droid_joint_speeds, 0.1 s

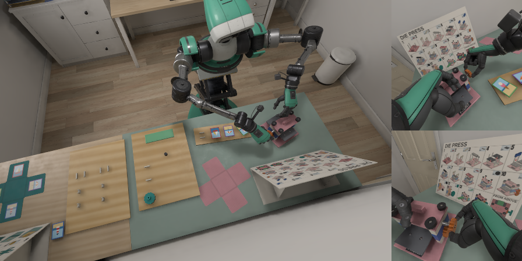R joints 111 23 -104 79 106 -27 46, 624 105 79, -17 62 -76, 95 31 3, 18, tips 15 23 124, 15 67 125, 7 45 63, -10 42 56, -22 42 51. L joints 129 69 -102 119 84 -61 61, 527 176 138, 0 -30 -95, -100 0 0, 33, tips 15 -23 124, 24 -71 125, 7 -71 125, -10 -40 66, -21 -39 60. Torso joints 174. Base. Camera 946 -351 1021, -43 7 -90, 24 97 -4

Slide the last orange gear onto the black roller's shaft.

[0.00, -0.06, -0.01, -0.03, -0.03, 0.02, 0.05, 0.97, 0.000, 0.000, 0.000, 0.000, 0.000, 0.000, 0.000, 0.000, 0.000, 0.000, 0.000, 0.000, 0.000, 0.000, 0.000, 0.00, 0.00, 0.00, 0.00, 0.00, 0.00, 0.00, 0.66, 0.000, 0.000, 0.000, 0.000, 0.000, 0.000, 0.000, 0.000, 0.000, 0.000, 0.000, 0.000, 0.000, 0.000, 0.000, 0.000, 0.000, 0.000, 0.00]
